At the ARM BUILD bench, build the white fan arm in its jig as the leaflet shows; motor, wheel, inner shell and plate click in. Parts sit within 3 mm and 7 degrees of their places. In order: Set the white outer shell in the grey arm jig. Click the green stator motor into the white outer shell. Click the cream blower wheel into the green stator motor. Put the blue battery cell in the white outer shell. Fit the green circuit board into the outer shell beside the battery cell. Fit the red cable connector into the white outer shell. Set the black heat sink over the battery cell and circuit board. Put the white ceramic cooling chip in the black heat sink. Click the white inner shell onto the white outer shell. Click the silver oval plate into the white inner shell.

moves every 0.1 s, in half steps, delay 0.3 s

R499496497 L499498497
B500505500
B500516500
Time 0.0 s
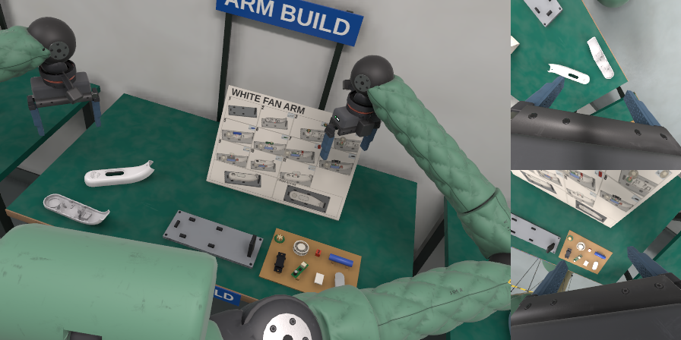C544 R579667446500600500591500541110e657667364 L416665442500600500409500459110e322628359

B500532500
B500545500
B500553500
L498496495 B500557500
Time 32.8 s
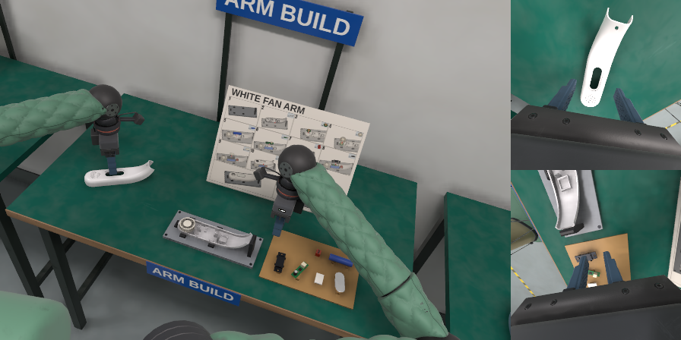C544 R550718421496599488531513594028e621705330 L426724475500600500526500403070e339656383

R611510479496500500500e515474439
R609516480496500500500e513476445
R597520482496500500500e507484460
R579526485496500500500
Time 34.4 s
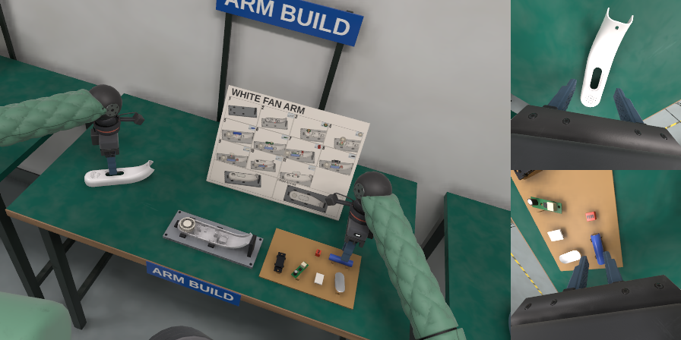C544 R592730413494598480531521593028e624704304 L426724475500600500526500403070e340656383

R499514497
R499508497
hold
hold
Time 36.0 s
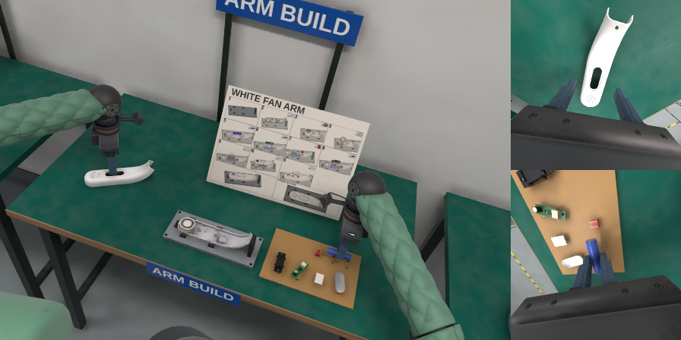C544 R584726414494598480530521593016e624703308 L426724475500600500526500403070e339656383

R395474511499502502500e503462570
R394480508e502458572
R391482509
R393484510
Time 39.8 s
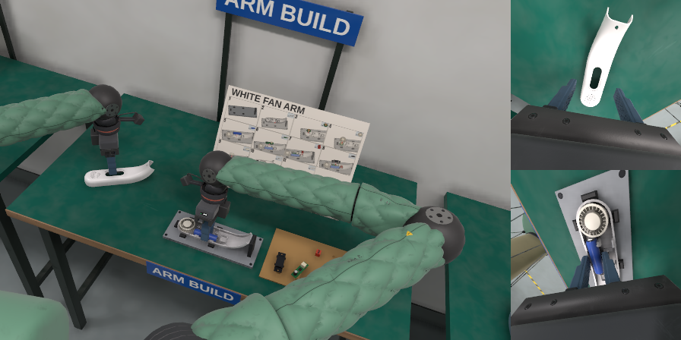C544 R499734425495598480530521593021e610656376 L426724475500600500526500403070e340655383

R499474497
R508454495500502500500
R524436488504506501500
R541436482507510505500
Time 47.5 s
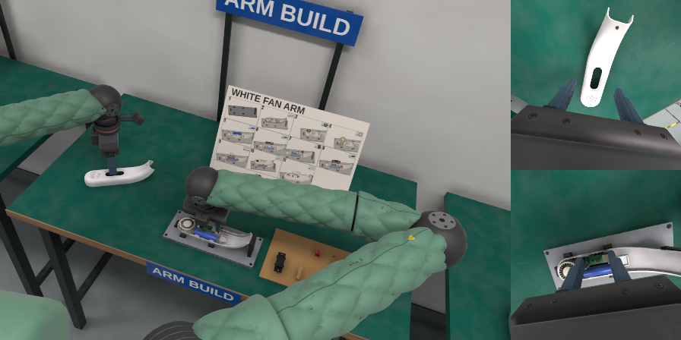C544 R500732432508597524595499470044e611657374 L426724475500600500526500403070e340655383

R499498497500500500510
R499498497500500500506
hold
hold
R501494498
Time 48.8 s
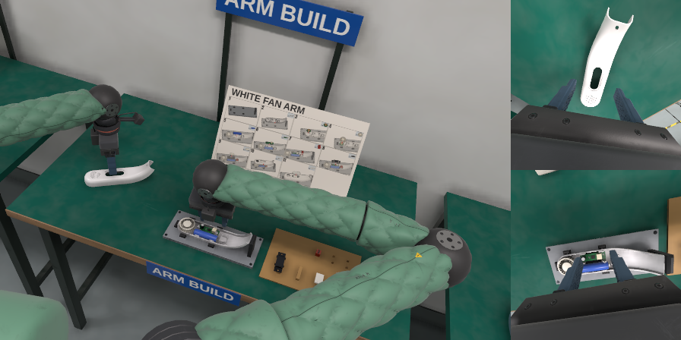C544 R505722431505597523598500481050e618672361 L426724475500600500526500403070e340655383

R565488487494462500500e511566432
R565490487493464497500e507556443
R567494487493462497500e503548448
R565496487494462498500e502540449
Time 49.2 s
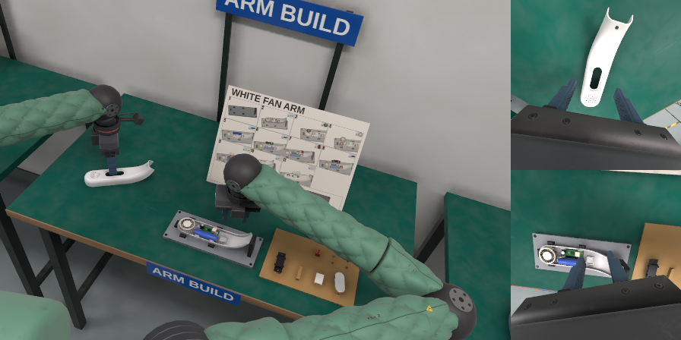C544 R519718428498598519600500509026e621690345 L426724475500600500526500403070e339655383

R566496485495460496500
R565498487495462496500
R565498487493462495500
R565500487493462495500
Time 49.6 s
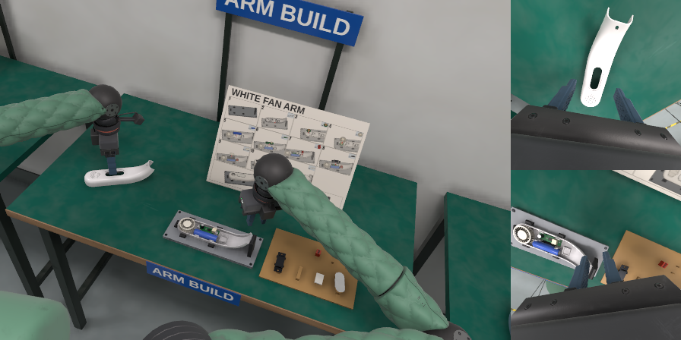C544 R533717426494599514593500536026e622701332 L426724475500600500526500403070e340656383

R567500487495462496500
R568504485495462496500
R568504485496462494500e503500469
R568506485497462492500e505494470
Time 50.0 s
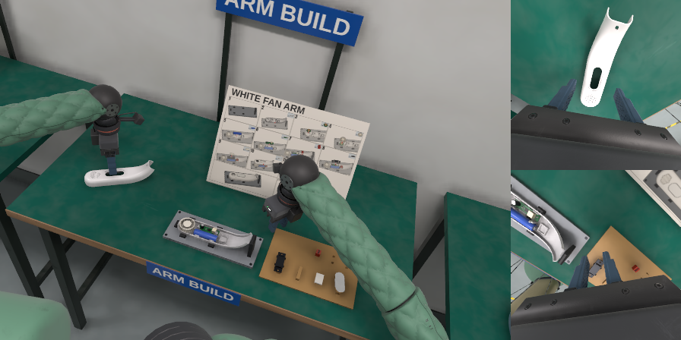C544 R548718423494600508579500561026e621707323 L426724475500600500526500403070e340656383

R567510487497462492500
R565516487496462494500
R558522488496468494500
R549526491498474495500
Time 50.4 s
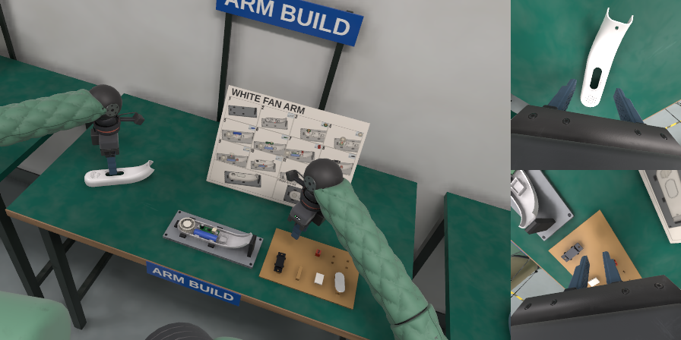C544 R562720421496600503559500581026e622708315 L426724475500600500526500403070e340656383

R531526493500482496500
R519522495501488498500
R508514497
R503510497
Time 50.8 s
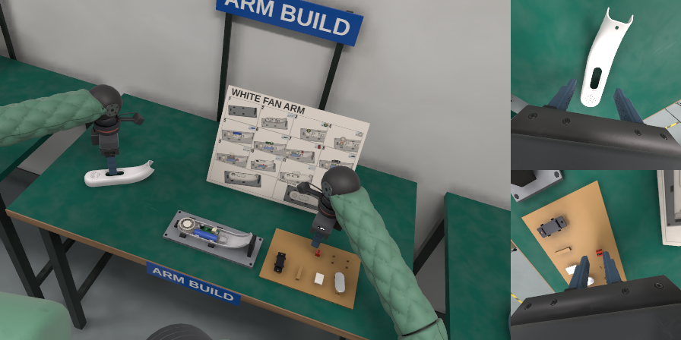C544 R574725419499600500540501592026e622709308 L426724475500600500526500403070e340656383

R499502497501500498500
hold
hold
hold
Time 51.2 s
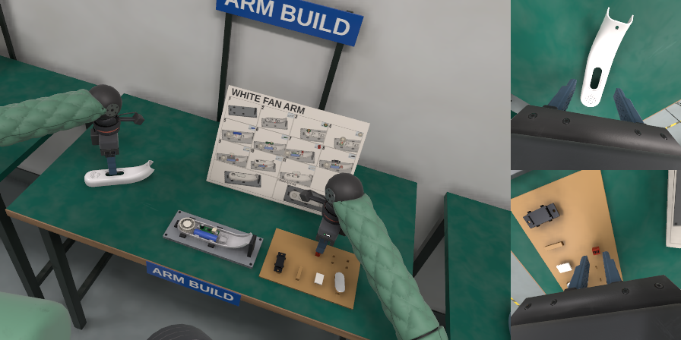C544 R576729419499600500536500593026e622710307 L426724475500600500526500403070e340656383

R498512499
R498526499
R499528497
R499524497
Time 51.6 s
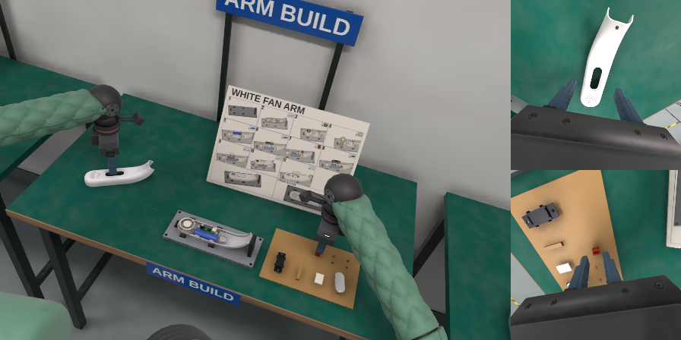C544 R576729419500600500536500593026e622710307 L426724475500600500526500403070e340656383

R499514497500500500500e502490505
R499508497
hold
hold
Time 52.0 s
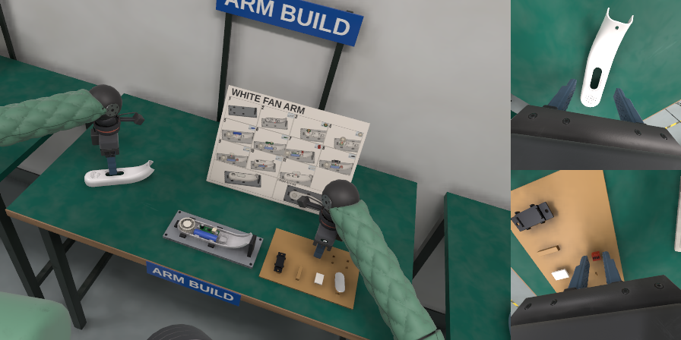C544 R576735419500600500536500593026e621710305 L426724475500600500526500403070e340656383

R500496500500500500474
hold
R499496497
hold
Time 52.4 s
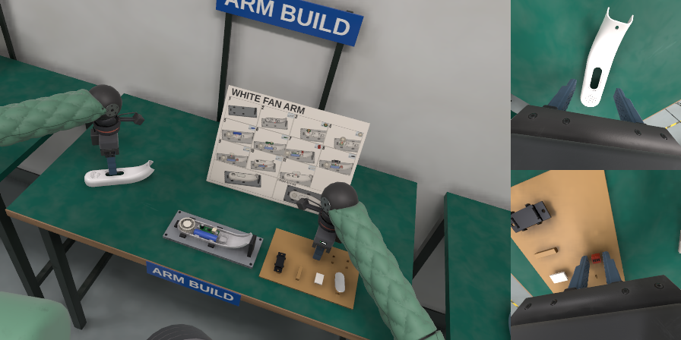C544 R576736419500600500536500593026e622710305 L426724475500600500526500403070e340656383

R497492497
R492474499
R479454498
R448442501500498500500
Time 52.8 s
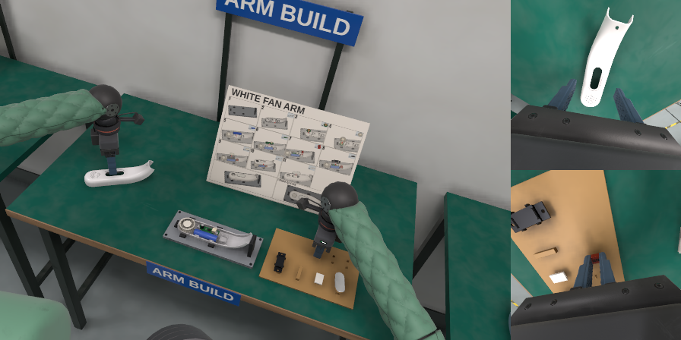C544 R576736419500600500536500593014e622710305 L426724475500600500526500403070e340656383

R419438503
R399442506500496500500
R393452504e505454586
R389460504e506442590
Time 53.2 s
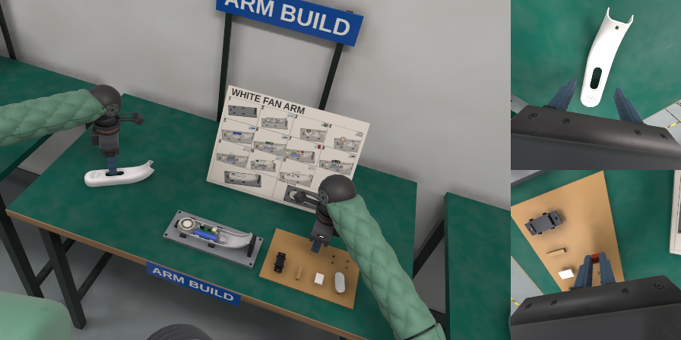C544 R568727420500600500536500593014e622707314 L426724475500600500526500403070e340656383

R385464505499498502500e500436599
R385472505499496502500e495430601
R385478505e493418602
R385496505502496501500e486408604
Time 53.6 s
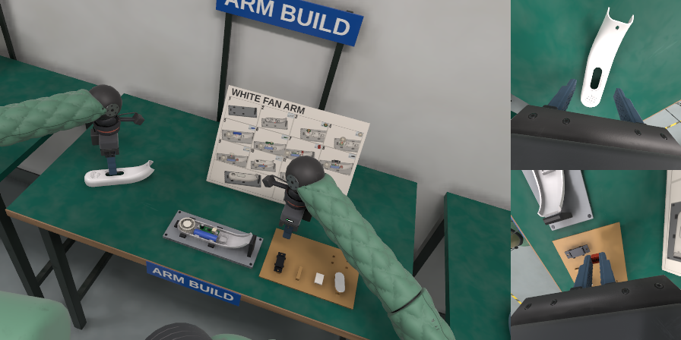C544 R546718421501600500534500594014e623697331 L426724475500600500526500403070e340656383

R389514504
R413538503499498502500
R442554501
R470550499
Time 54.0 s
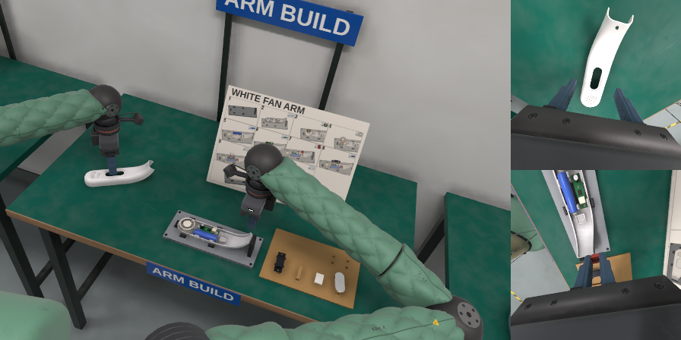C544 R521716423501600500532500595014e621679352 L426724475500600500526500403070e340656383

R488536498
R496522499
R497514497
hold
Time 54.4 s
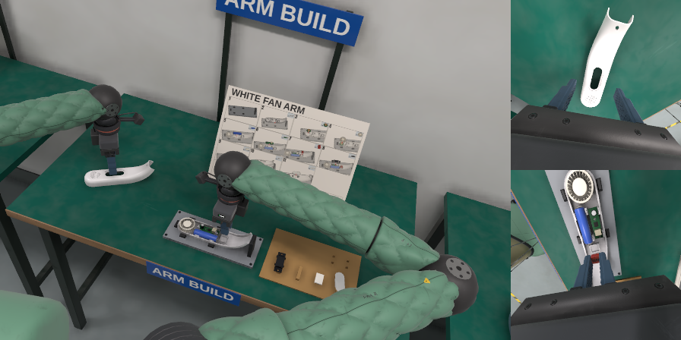C544 R511726424500600499531501595014e619673359 L426724475500600500526500403070e340655383

hold
hold
hold
R501500498501498498500
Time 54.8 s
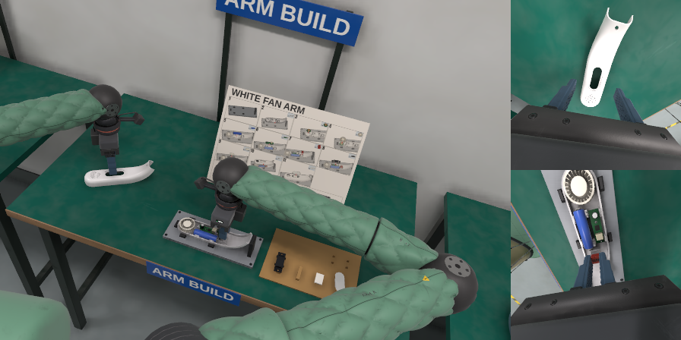C544 R510729423500600499531501595014e619672359 L426724475500600500526500403070e339655383

R501504498
R501512498
R499516497
R499514497
R499508497
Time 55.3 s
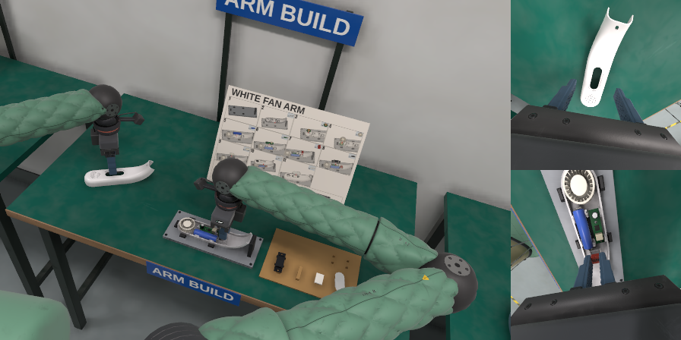C544 R510730424501600500530500595014e618672360 L426724475500600500526500403070e340655383

hold
hold
hold
R499498497500500500510
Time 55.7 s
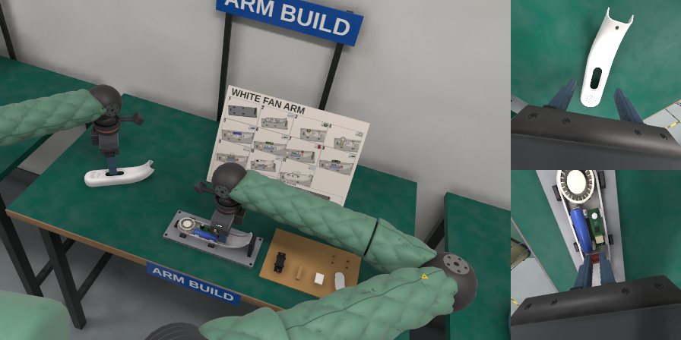C544 R510733424501600500530500595014e618672360 L426724475500600500526500403070e340655383

R499498497501500498506
hold
R501498498500500500500
R501494498
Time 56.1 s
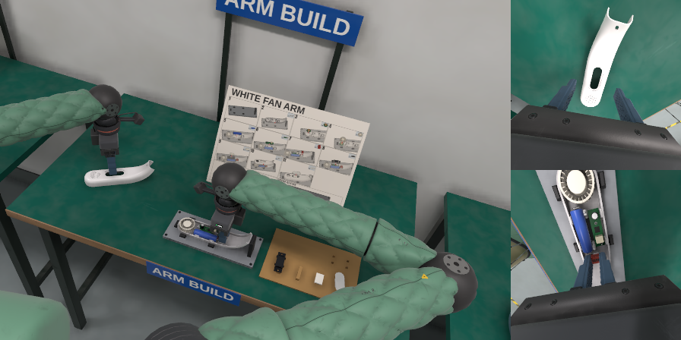C544 R510733424501600500530500595023e618672360 L426724475500600500526500403070e340655383

R499480497
R501462496
R516442491
R534430483500498500540
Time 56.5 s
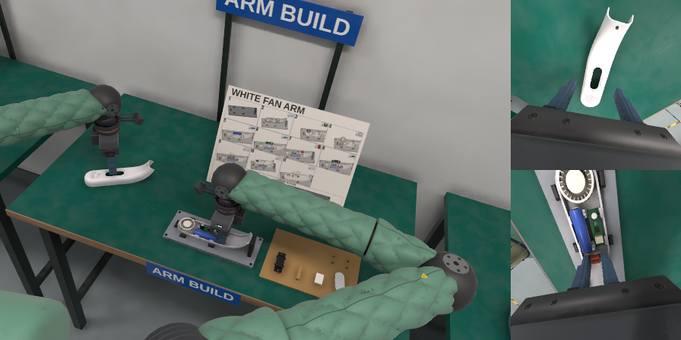C544 R511733424501600500530500595020e618672360 L426724475500600500526500403070e340655383

R558440473500496500540e515574439
R579458466500496500540e515594418
R592478463500496500540e511596406
R594492461500496500529e506586402
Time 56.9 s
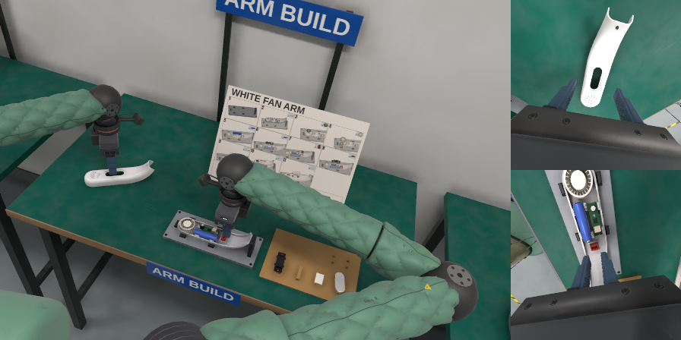C544 R516721422501600500530500596020e621682351 L426724475500600500526500403070e340655383

R595508459500496500500e502580394
R590520462500496500500
R569530471
R546536481501498498500
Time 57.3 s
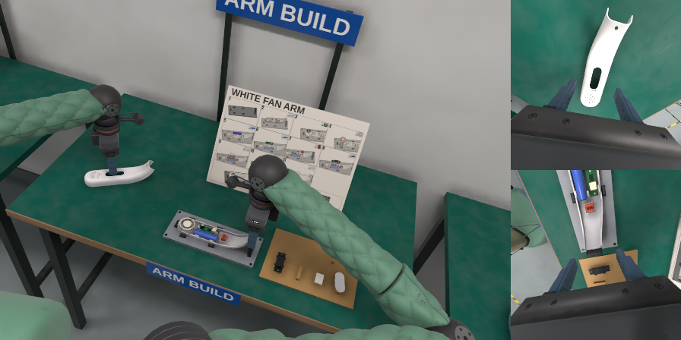C544 R535718414500600500527500596072e622703329 L426724475500600500526500403070e339655383

R523532490
R511526494
R503516497
R501508496
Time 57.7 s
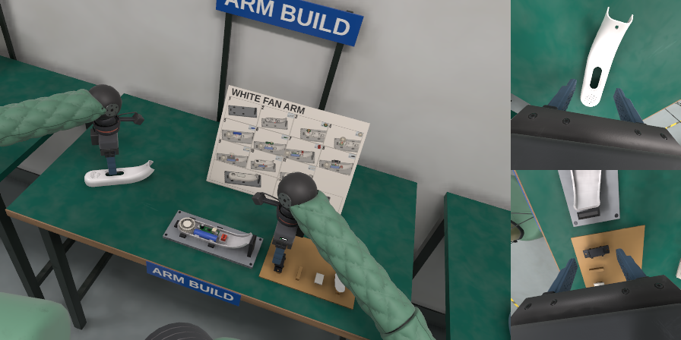C544 R548725409499600501525500597072e621711314 L426724475500600500526500403070e340656383

R500502496
hold
hold
hold
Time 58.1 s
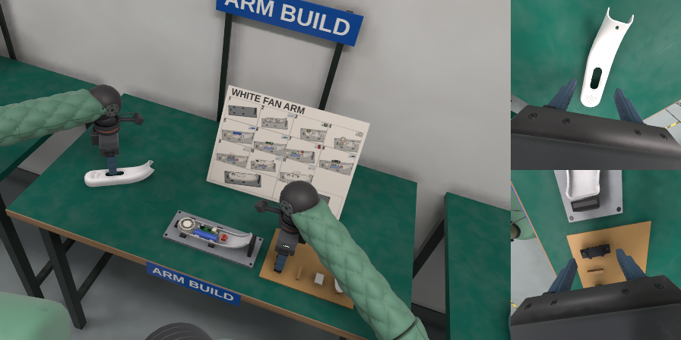C544 R549728409500600501525499597072e621712313 L426724475500600500526500403070e340656383

R498512499498498499500
R496526499
R498528499
R499520497
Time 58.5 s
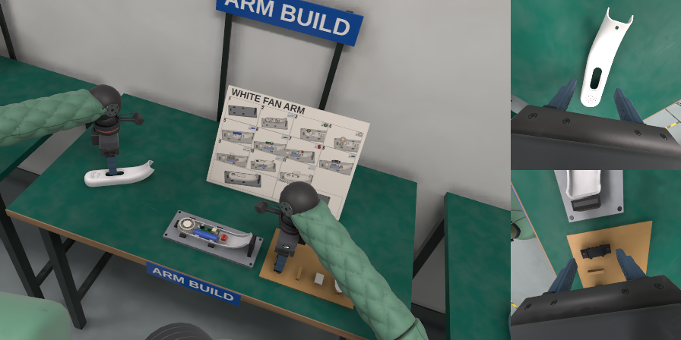C544 R548729409500600500524500597072e621712313 L426724475500600500526500403070e340656383

R499514497
R499508497
R499502497
hold
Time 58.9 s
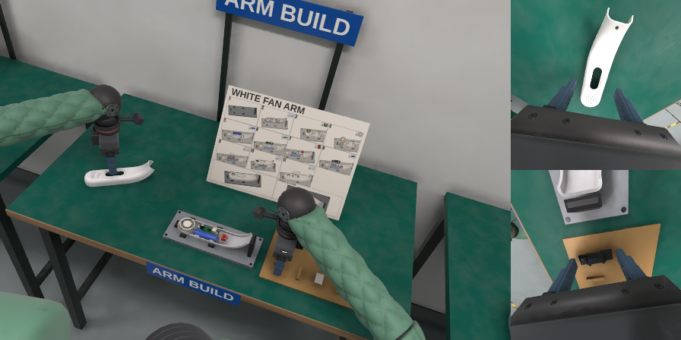C544 R548735409500600500524500597072e620713311 L426724475500600500526500403070e340656383

R499496497500500500460
R499496497500500500460
R499496497500500500460
R499498497500500500490
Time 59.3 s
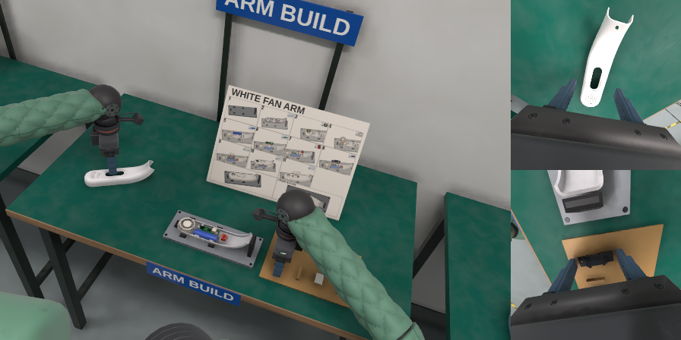C544 R548736409500600500524500597072e620713311 L426724475500600500526500403070e340656383

R499494497500500500490
R499476497500500500490
R496454500500496500500
R483430504500486500500
R470420510500476500500e510460564
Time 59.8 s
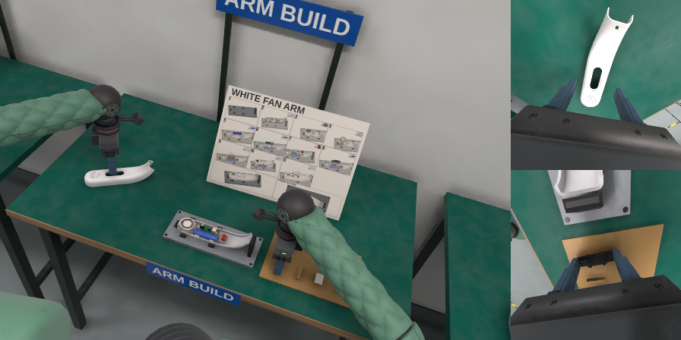C544 R548735409500600499524501597061e620713312 L426724475500600500526500403070e340656383

R461430513500468500500e509452570
R458454514500464500500e508454563
R456470513500462500500e504456562
R456482513499462502500e503458555
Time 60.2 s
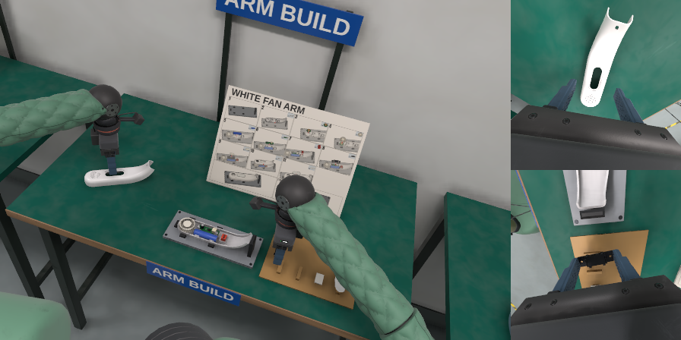C544 R544721411500600500512500599061e622706322 L426724475500600500526500403070e340655383

R456488515501462503500
R456492515502462501500
R456496513500462500500
R456498513500462500500
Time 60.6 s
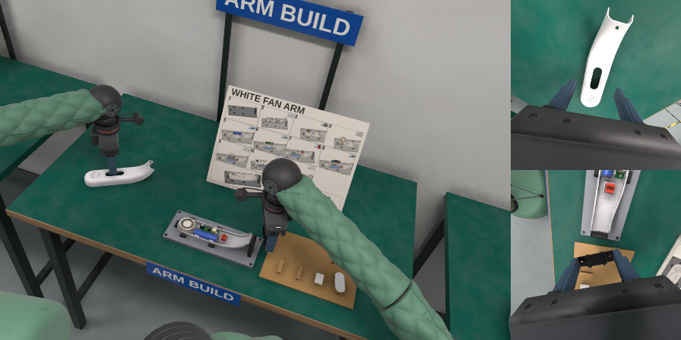C544 R535716414500600499484501599061e622698333 L426724475500600500526500403070e340655383

R456500515500462500500
R456502513500462500500
R454502514501462503500
R456504513501464503500
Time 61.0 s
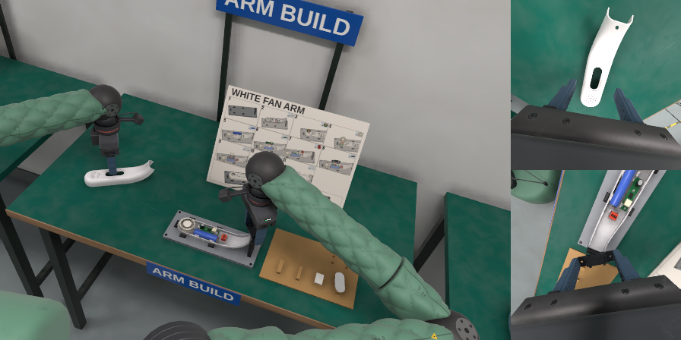C544 R526716418501600499458501591061e622689344 L426724475500600500526500403070e340655383

R456506513500462500500
R456506513500462500500
R456508515502462501500
R456510515502462501500
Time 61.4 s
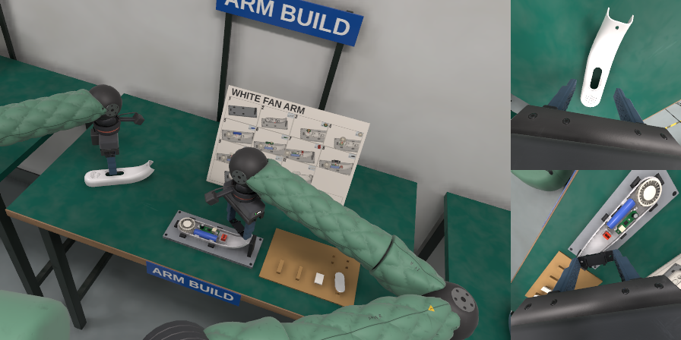C544 R517718421500600499434501575061e620679354 L426724475500600500526500403070e340655383

R456512513500462500500
R456514513499462502500
R462516511501468503500
R469516507502474501500
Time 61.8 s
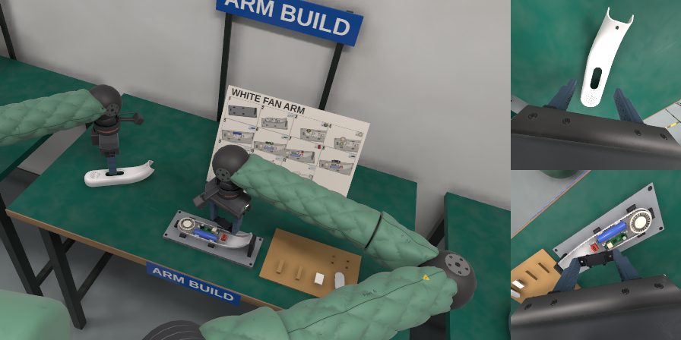C544 R508721425501600500416501554061e616667365 L426724475500600500526500403070e340655383

R479516505500482500500
R486514503500488500500
R494512500
R496508499e496500511
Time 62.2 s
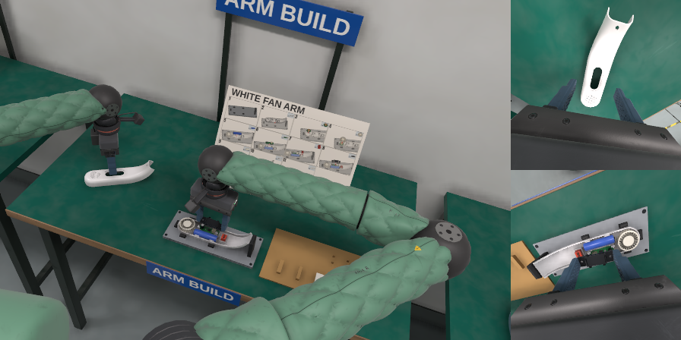C544 R500725428501600500406501534061e612658373 L426724475500600500526500403070e340655383

R499502497e495502509
R499498497500498500500e495496509
Re495492509
hold
